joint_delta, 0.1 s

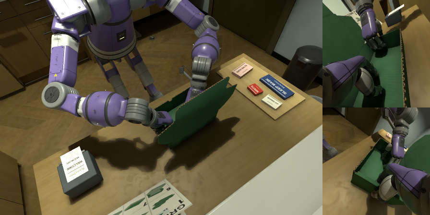R joints 84 39 -61 90 82 -74 -45, 508 -118 38, -1 -16 -99, 6 98 -17, 5, tips 14 35 124, 19 53 123, 4 55 122, -12 56 119. L joints 73 35 -58 99 56 -58 -4, 516 39 16, 1 -1 -100, -57 82 -2, 30, tips 16 -28 123, 21 -74 125, 4 -73 125, -13 -75 121. Torso joints 380. Base. Camera 874 -296 722, -53 29 -79, 58 81 -9

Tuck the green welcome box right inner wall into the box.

R467522535491556533441502t501499500i501501500m500502500r500502500 L495498494489498501494509t499508502i500500500m500499501r500500500 B500500500
